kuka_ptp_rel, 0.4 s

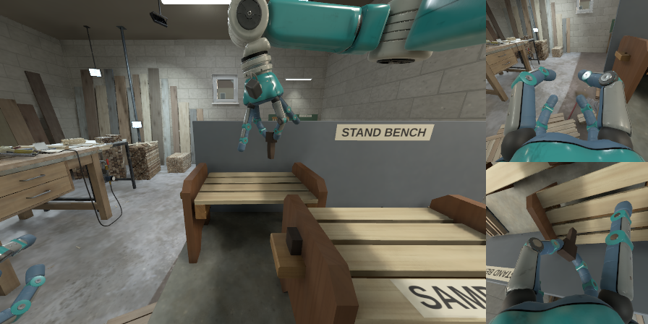R joints 86 68 -69 110 94 -109 64, 423 -328 291, -4 -31 -95, 100 -9 -1, 19, tips 0 -16 122, 84 0 118, 0 17 122, -85 0 118. L joints 68 41 -113 121 -42 -85 -107, 452 92 158, 92 -40 -3, -28 -68 68, 48, tips 0 31 123, 31 0 123, 0 -31 124, -31 0 123. Torso joints 486. Base. Head -35 15. Camera 153 -54 328, 79 -56 -26, -58 -81 0

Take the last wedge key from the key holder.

R: PTP_REL {A1 13.12, A2 -17.45, A3 -15.51, A4 -24.27, A5 7.87, A6 4.70, A7 10.15}
R: GRIP(4.8)
L: PTP_REL {A1 -0.06, A2 -0.06, A3 -0.02, A4 -0.10, A5 -0.05, A6 0.01, A7 0.04}
L: GRIP(48.2)
